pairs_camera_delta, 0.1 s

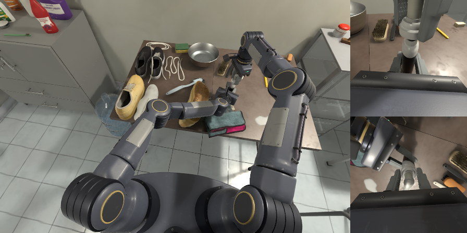R 313 -194 863, 0 52 85, -19 -84 51, 36. L 317 -156 934, 50 -50 71, 85 45 -28, 28. Camera 1492, 0 -52 -85

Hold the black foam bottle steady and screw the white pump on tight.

R: position x=+1 y=+1 z=+1 grip=-4 | L: position x=+0 y=+0 z=+0 grip=-4
